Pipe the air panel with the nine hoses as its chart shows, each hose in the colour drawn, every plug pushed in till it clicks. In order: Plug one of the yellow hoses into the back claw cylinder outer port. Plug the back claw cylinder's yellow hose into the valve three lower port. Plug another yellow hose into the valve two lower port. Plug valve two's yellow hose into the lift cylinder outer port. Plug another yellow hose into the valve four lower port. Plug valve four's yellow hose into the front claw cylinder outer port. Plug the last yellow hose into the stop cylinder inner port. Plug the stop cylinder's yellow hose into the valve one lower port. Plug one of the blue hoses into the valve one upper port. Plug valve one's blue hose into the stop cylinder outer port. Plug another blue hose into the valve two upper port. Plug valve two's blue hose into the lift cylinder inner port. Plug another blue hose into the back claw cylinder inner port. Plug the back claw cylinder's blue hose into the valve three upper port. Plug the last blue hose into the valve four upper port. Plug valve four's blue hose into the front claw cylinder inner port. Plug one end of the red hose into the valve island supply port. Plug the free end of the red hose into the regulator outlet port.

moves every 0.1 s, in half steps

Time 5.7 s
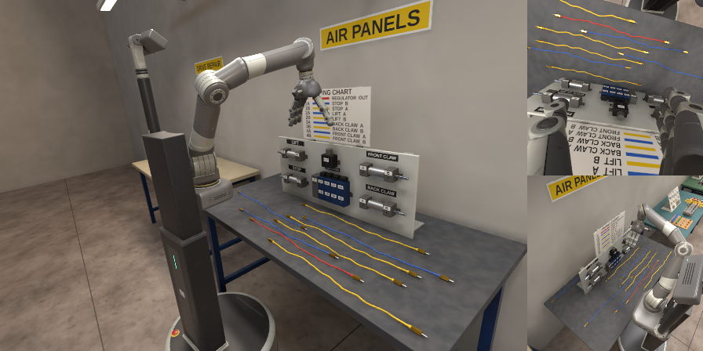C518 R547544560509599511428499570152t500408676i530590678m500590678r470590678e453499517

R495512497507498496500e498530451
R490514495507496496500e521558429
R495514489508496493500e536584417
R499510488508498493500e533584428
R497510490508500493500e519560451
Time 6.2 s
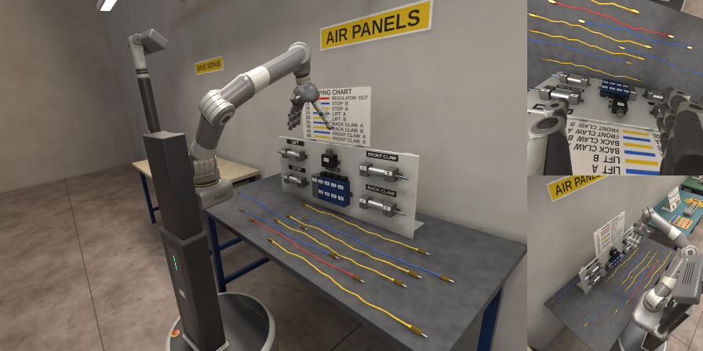C518 R546547557515597518427498568152t500408676i530590678m500590678r470590678e457516499

R494512495507498494500e505542465
R494512493507498496500e504540470
R496512493507498496500e508548469
R497512490507498494500e511554468
R493516490510496491500e514574461
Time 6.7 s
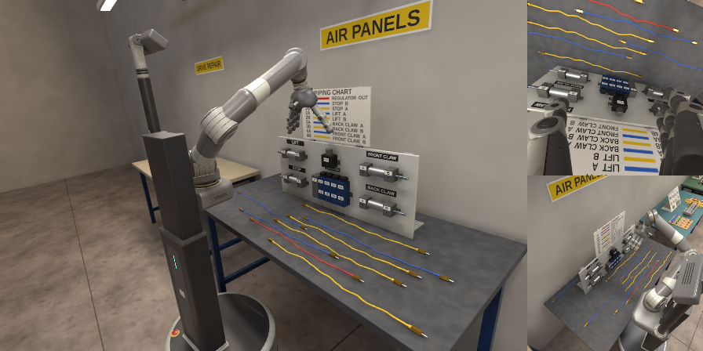C518 R545550555520595525425498567152t500408676i530590678m500590678r470590678e459530489

R490524486513496488500e515602452
R490530480515496487500e516616454
R490530480517494487500e512620461
R488532481516494485500e508622471
R485538477516496485500e504630478
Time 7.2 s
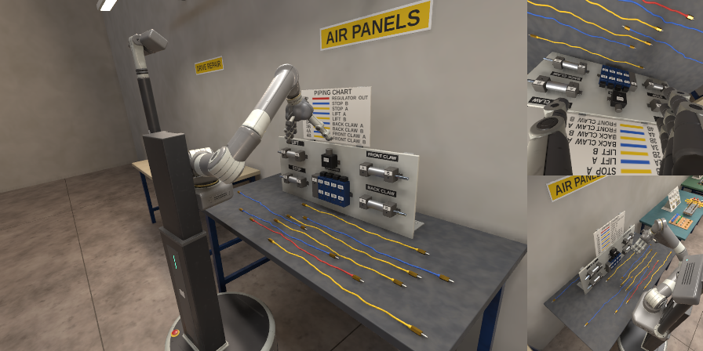C518 R542558550532586540422500563152t500408676i530590678m500590678r470590678e462562478

R485538475515498487500e501620487
R491524484508498493500e500570494
Re502520499
R501500502498500501500
hold
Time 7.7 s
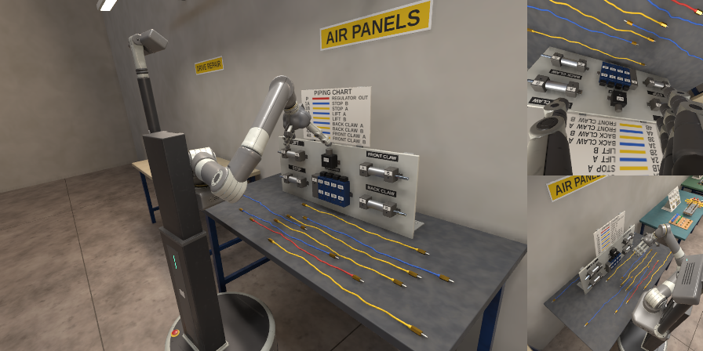C518 R540562548536582545422500562152t500408676i530590678m500590678r470590678e462579476

R500500500
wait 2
Rt500501500
Rt500493496
Rt500509503
Rt500528509
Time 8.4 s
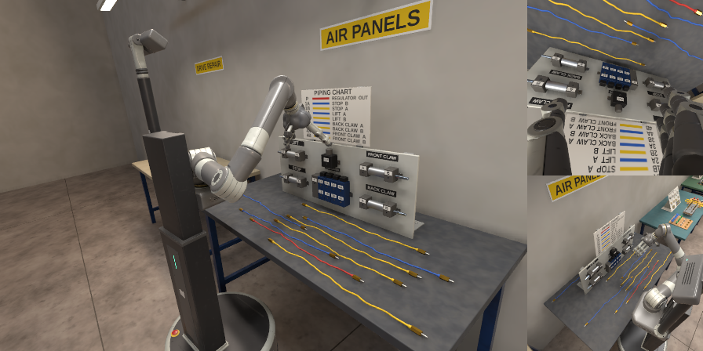C518 R540562548536582545422500562152t500406675i530590678m500590678r470590678e462578476

Rt500528510
Rt500532507
Rt500536502
Rt500536500
Rt500534497
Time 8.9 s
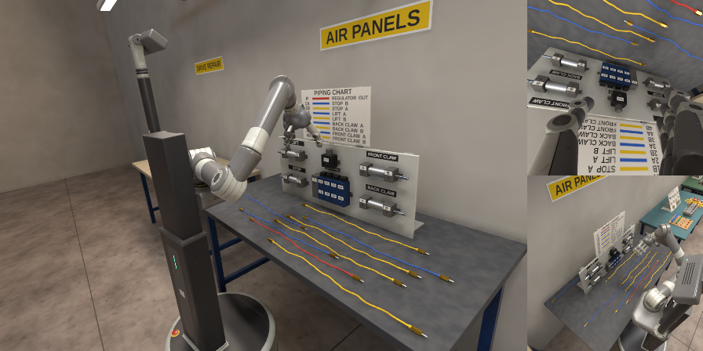C518 R540562548536582545422500562112t500455685i530590678m500590678r470590678e462578476

Rt500533494
Rt500532491
Rt500531488
Rt500530484
R495500506t500528481
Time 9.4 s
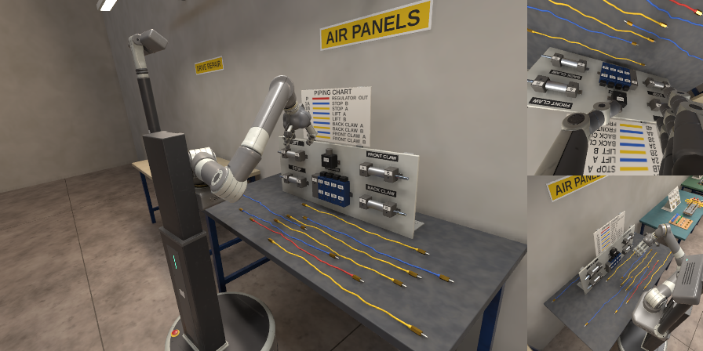C518 R540562548536582545422500562066t500501673i530590678m500590678r470590678e462578476

R477508529499496496500t500525479
R457516558500494492500t500519480e508528506
R438520580499492490500t500513481e518540511
R431522591499490488500t500508483e523538514
R429526593498488486500t500506483e525538516
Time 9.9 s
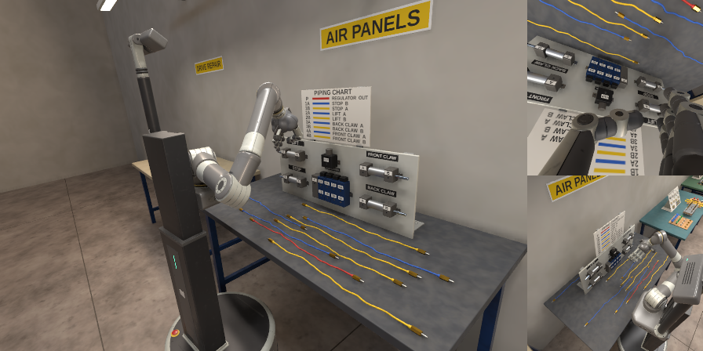C518 R528567564540580546419507558038t500529645i530590678m500590678r470590678e465586478

R432524595499488484500t500503486e534532524
R448524592499486482500t500502489e539526528
R470526592496486480500e546520530
R495526597496484480500t500500496e558510543
R515526610496484480500t500499496e566500549
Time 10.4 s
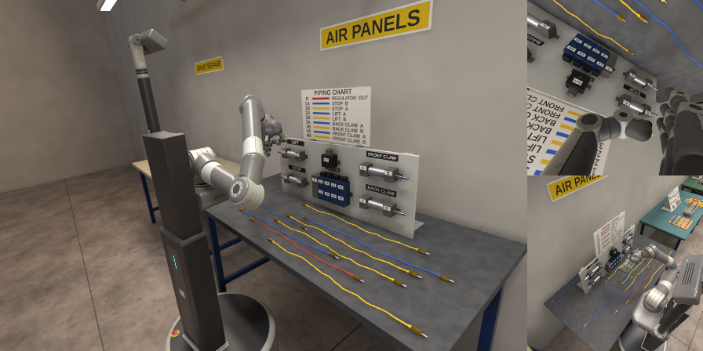C518 R517574591548573548415525547035t500531628i530590678m500590678r470590678e477591486

R529526635496486478500t500498497e585486569
R528526661495486476500t500498497e600472594
R504526672496486478500t500499496e600460608
R479526671496488480500t500499496e592444623
R462524663496490480500
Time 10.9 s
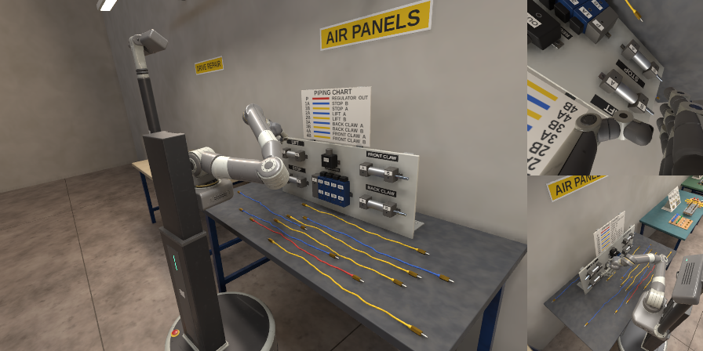C518 R520581634555566551417543535037t500529622i530590678m500590678r470590678e503580513

R442522646496490480500e564432635
R422524627497490482500e548438644
R416524618497492484500e533430649
R415528602497492482500e516428641
R413532581495490483500e496418628
